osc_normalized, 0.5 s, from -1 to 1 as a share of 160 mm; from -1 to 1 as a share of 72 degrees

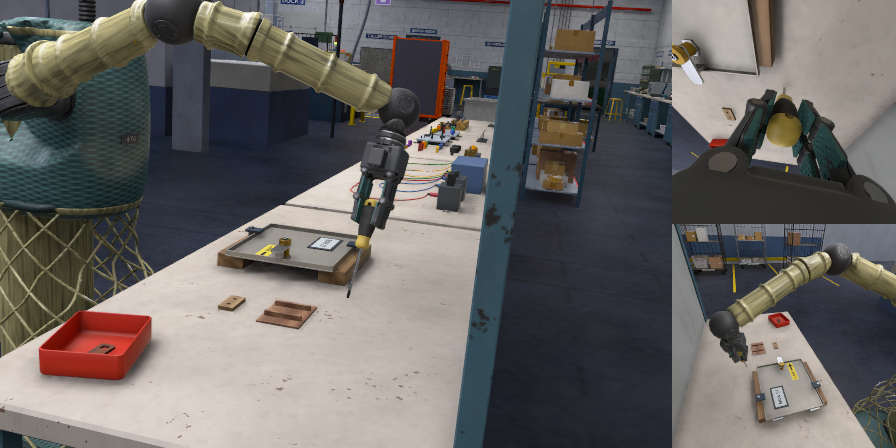R 942 -86 155, -1 -41 -91, 100 0 -1, 31. Camera 1506 -1292 466, -45 86 -24, 87 48 7

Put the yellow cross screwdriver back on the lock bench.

[-0.001, 0.099, -0.051, 0.045, -0.006, -0.003, 0.49]
